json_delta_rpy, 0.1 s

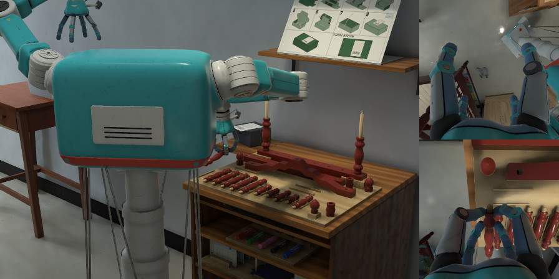R 458 -208 94, 13 -9 -99, -98 -18 -11, 25, tips 0 -17 123, 20 0 123, 0 21 123, -20 0 123. L 439 312 505, 0 0 -100, 0 -100 0, 126, tips 0 73 123, 73 0 123, 0 -73 123, -73 0 123. Base. Camera -1501 -368 746, 95 11 -30, 11 -99 -1

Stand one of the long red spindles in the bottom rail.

{"right": {"position": {"x": 6.8, "y": -9.7, "z": 4.2}, "rotation": {"roll": -2.2, "pitch": -3.1, "yaw": 0.1}, "grip": 0.08}}
